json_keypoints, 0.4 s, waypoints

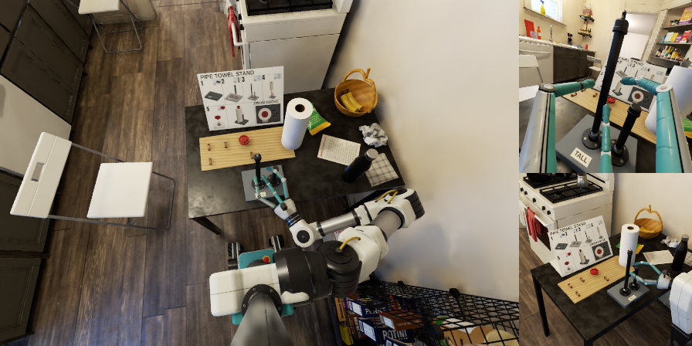R 414 -75 209, 91 41 -2, 39 -87 -30, 62, tips 0 -30 199, 35 22 200, -35 22 200. Camera 86 -17 1075, 37 -5 -93, -15 -99 0
{"arm": {"points": [305.2, -124.5, 211.0, 398.3, -39.0, 221.0, 430.4, -110.5, 196.8], "thumb": [0.0, -30.2, 198.5], "index": [34.6, 22.2, 200.0], "middle": [-34.5, 22.0, 200.3]}}

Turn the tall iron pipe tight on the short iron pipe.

{"arm": {"points": [337.0, -119.3, 261.6, 425.2, -31.4, 278.3, 447.3, -74.2, 221.9], "thumb": [0.0, -32.7, 198.6], "index": [29.2, 17.1, 199.4], "middle": [-28.7, 16.6, 199.7]}}
